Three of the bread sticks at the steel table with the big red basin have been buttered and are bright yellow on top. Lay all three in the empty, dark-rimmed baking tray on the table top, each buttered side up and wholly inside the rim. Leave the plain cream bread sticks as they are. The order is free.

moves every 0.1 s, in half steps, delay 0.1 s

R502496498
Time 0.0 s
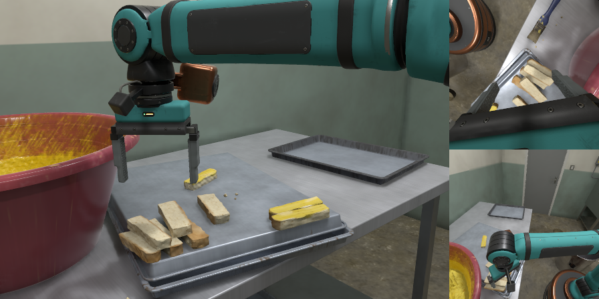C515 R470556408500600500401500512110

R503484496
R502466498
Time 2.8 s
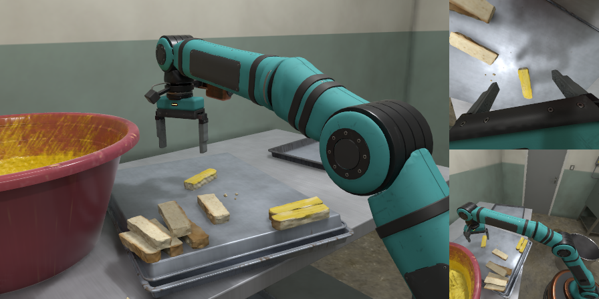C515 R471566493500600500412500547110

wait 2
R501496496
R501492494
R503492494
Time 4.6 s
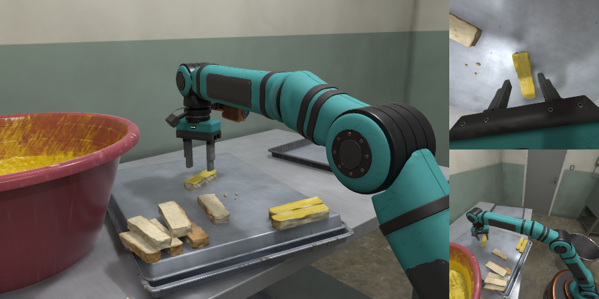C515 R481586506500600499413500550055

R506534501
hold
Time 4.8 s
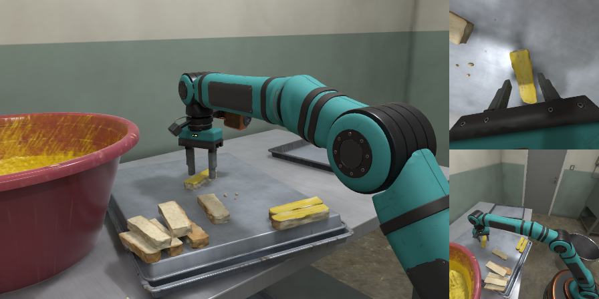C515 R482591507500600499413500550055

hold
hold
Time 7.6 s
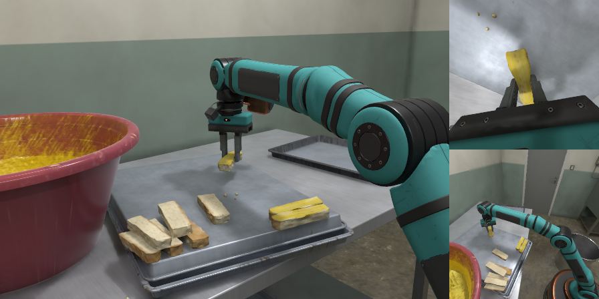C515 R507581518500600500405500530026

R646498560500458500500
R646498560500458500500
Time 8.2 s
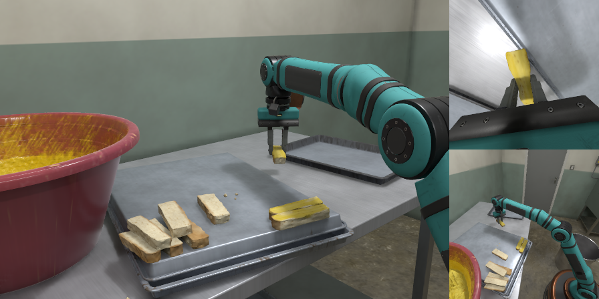C515 R541581532499600500400499496026

R646498558500456498500
R648498561500456498500
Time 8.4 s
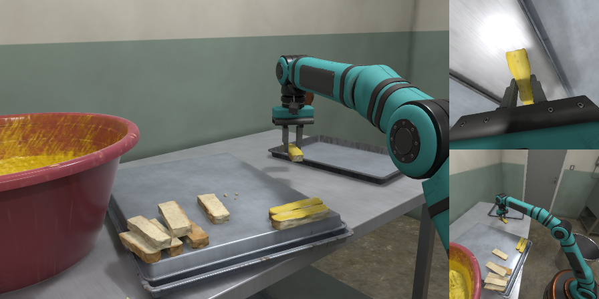C515 R552581536500600500401500485026

R648500561500458500500
R646498560500458500500
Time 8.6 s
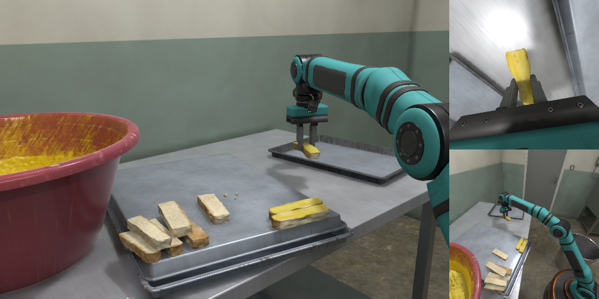C515 R563581541500600500404500473026

R646500558500458500500
R646504560500458500500
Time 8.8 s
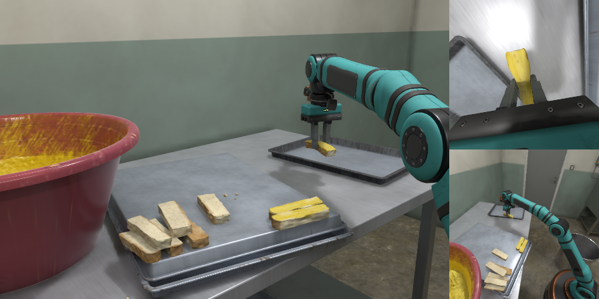C515 R574582546500600500407500462026

R644514558502458500500
R641528557502458500500
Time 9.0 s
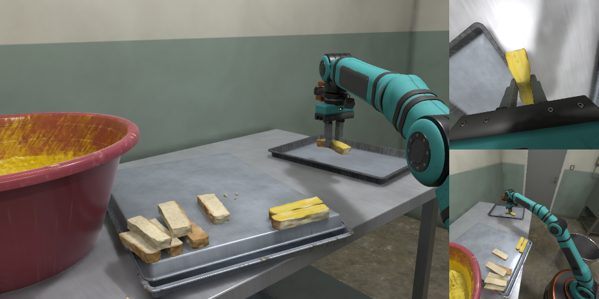C515 R586582551500600500412500452026

R629554552502460500500
R610578544500464500500
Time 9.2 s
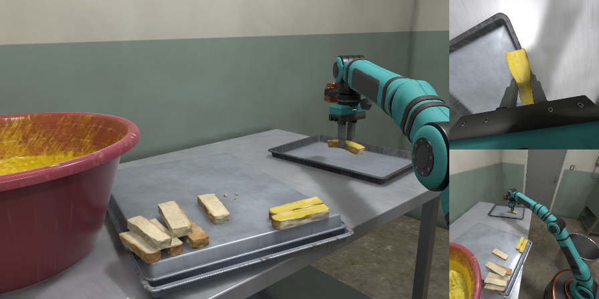C515 R596585555500600500418500442026

R580596531500474500503
R548596516
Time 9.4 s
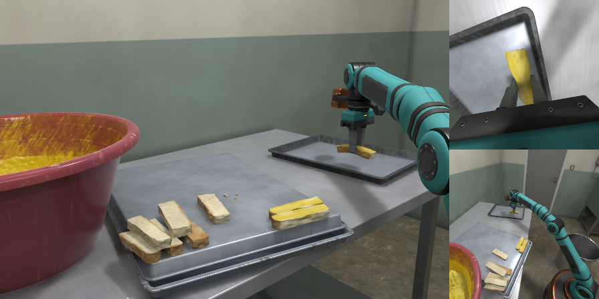C515 R604593558499600500424499436028

R523582506
R508562499500498498497
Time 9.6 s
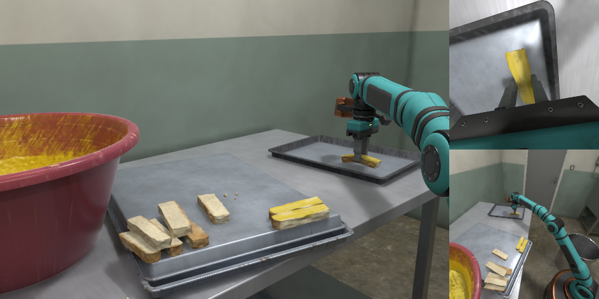C515 R606600559499600500425499434029

R502538498
R500520498
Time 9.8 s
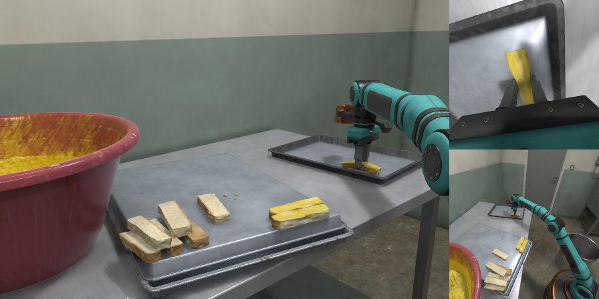C515 R606604559500600500425500433026

hold
hold
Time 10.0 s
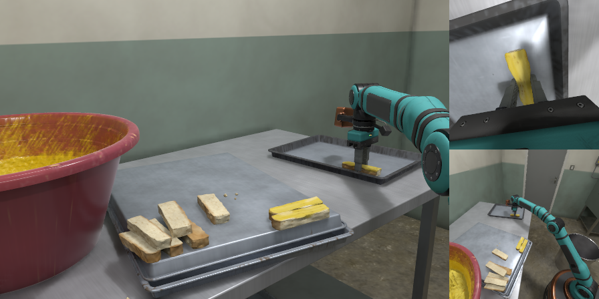C515 R606605559500600500425500433026

hold
R500498498
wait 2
R502498498500500500540
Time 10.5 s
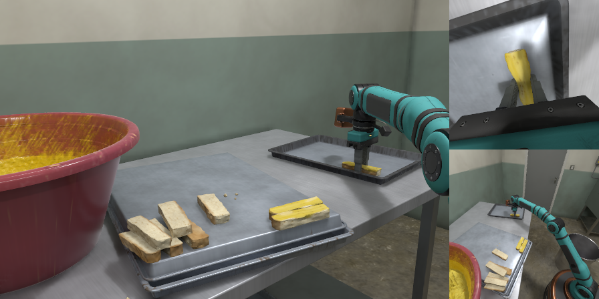C515 R606605559500600500425500433026

R502498498500500500540
R502498498500500500538
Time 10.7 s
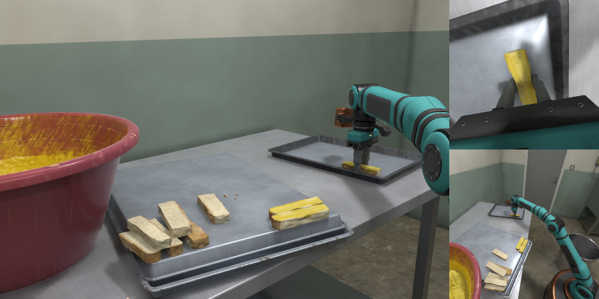C515 R606606559500600500425500433056

hold
R501496496
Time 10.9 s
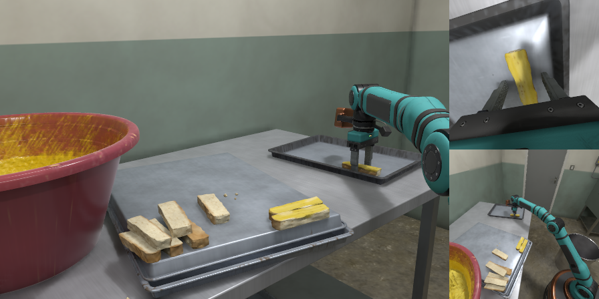C515 R606606559500600500425500433072

hold
R500486498
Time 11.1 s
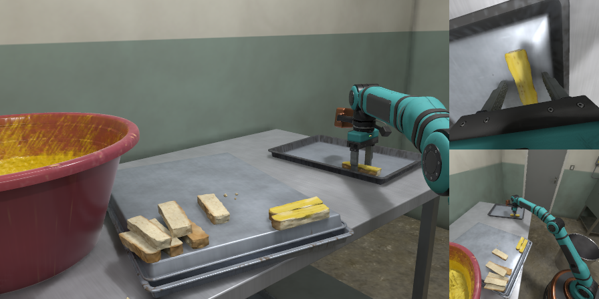C515 R606606559500600500425500433072

R500466498
R499436494
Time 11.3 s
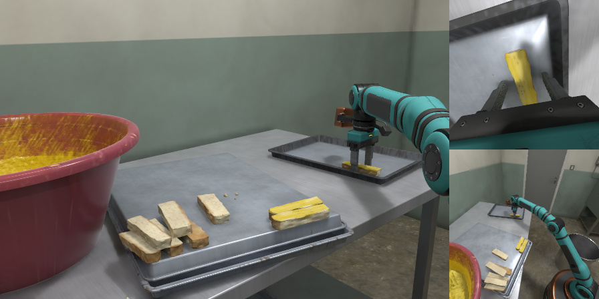C515 R606604559500600500425500433072

R494404485502496500500
R483386467502488500500
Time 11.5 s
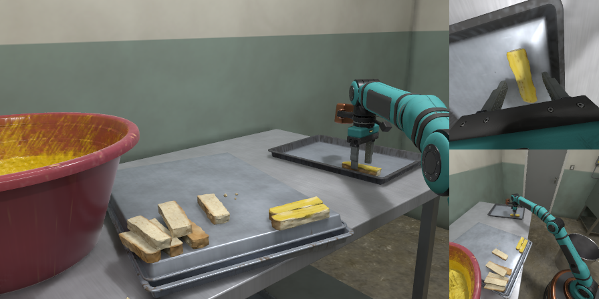C515 R606598559500600500426500433072

R469382440500474500500
R455398414500462500500
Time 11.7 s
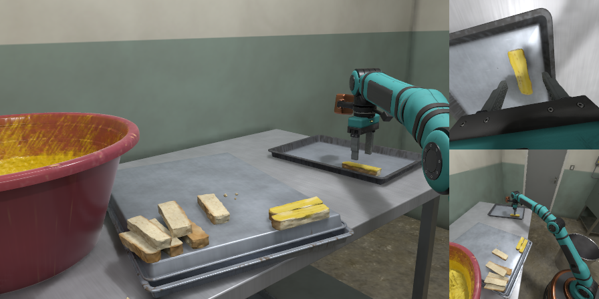C515 R604590556500600500429500430072

R444418394500454500500
R437442378500450502500
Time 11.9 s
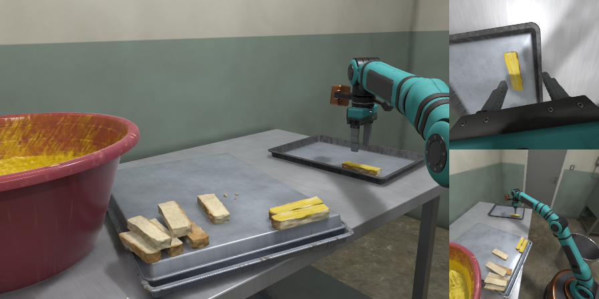C515 R600582548500600500438500422072

R434460372500448502500
R431474367500448502500
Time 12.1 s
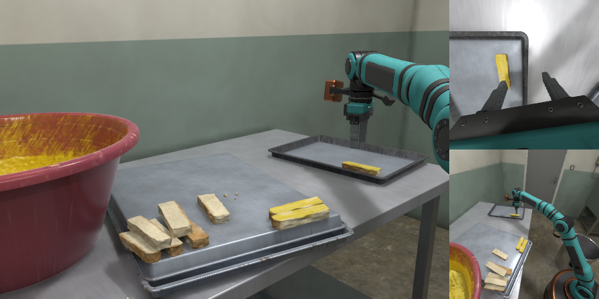C515 R595579539500600500449500414072

R429480365500448500500
R429484363500448500500
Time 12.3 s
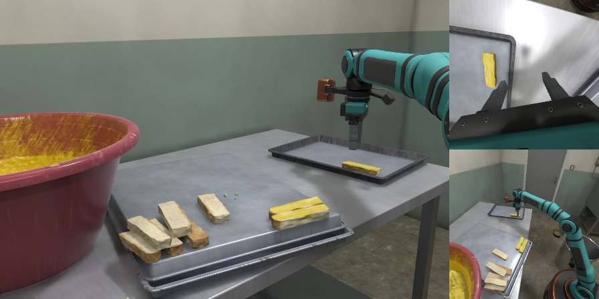C515 R589578529500600500462500408072

R427484362500448500500
R429484363500448502500
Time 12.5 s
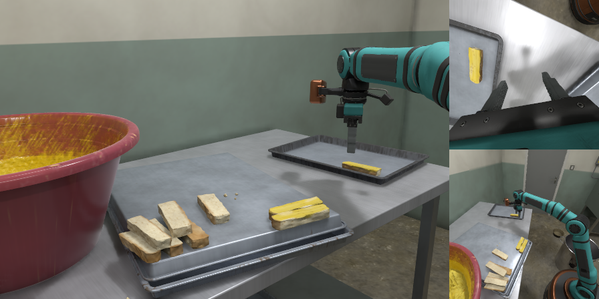C515 R584577518500600500475501403072

R429484365498450502500
R431486363498450502500
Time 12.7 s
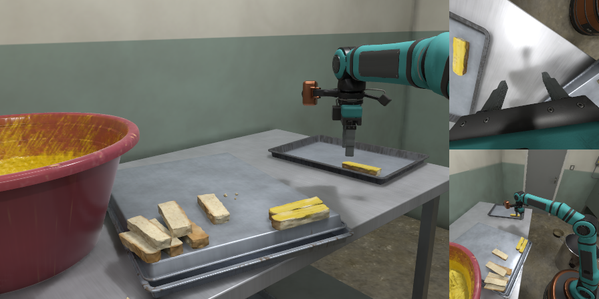C515 R578576508500600501489501401072

R429486365498450500500
R431486363500448500500
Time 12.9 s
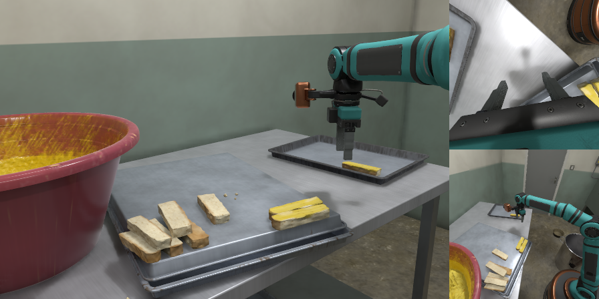C515 R572575498500600500503500400072

R429484363500448500500
R429484363500448502500
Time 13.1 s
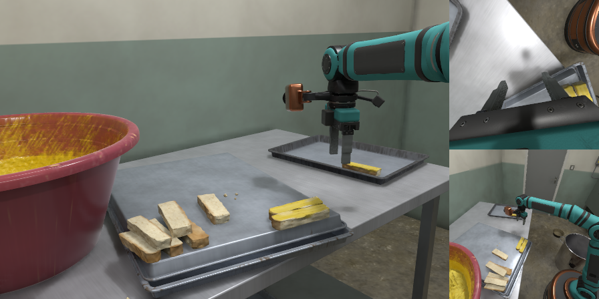C515 R567574487501600501517500401072

R431484365498448502500
R431486367498452502500
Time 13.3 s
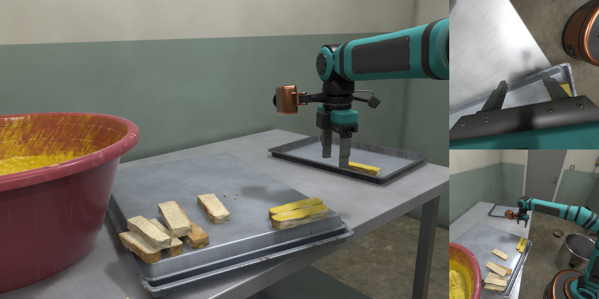C515 R561573477500600501531500405072

R432486371498460502500
R442488385498470502500
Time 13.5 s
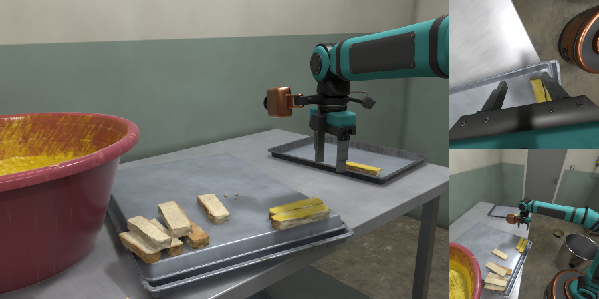C515 R555572467500600500542500409072

R454488409
R470492436
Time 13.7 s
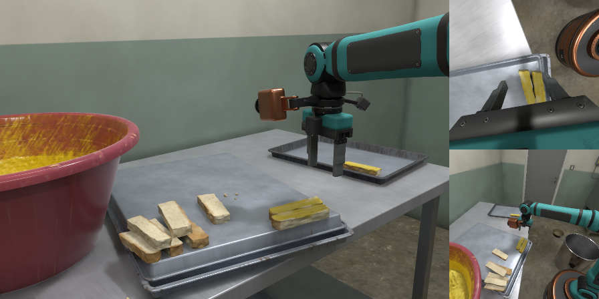C515 R551571459500600500548500412072

R482494463
R491496480
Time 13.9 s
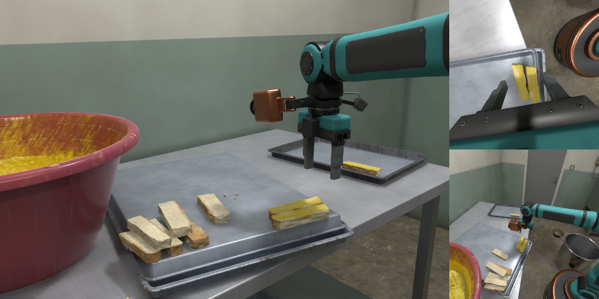C515 R549571455500600500549500413072

R498496489500500500500
hold
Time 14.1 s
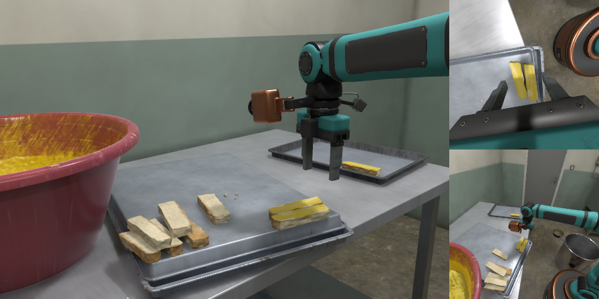C515 R549571455500600500549500413072

R501496496
hold
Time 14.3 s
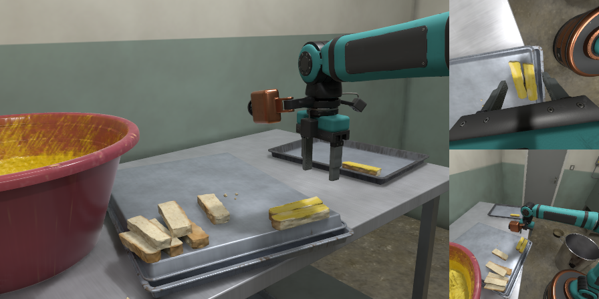C515 R548571454500600500549500413072

hold
R505510507500496500476
R510522516500490500500
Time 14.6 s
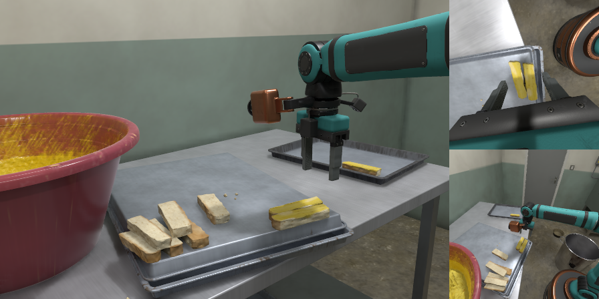C515 R548571454500600500549500413072

R514538527500480500500
R517550533500470500500
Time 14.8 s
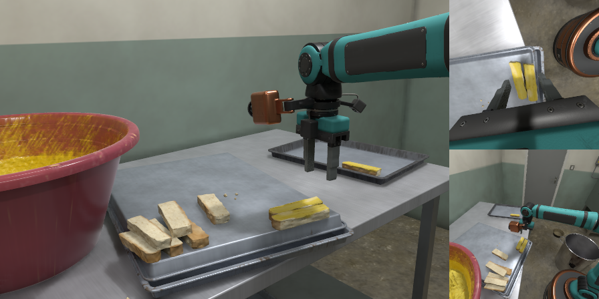C515 R549573456500600500552500414048

R519558535500462500500
R519562535500460500500
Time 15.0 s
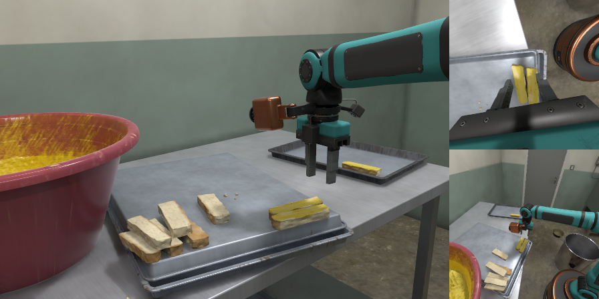C515 R550577459500600500558499419048

R516566527502470500500
R511566518502482500500
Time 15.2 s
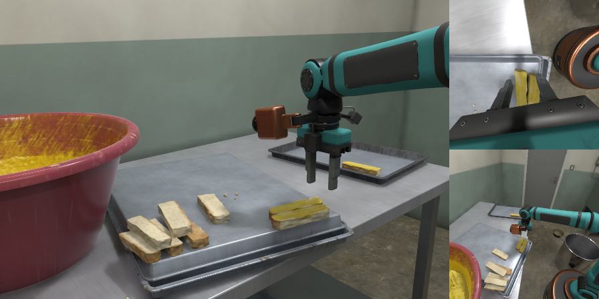C515 R552582461500600500567499426048

R503558509
R496542501500496500500
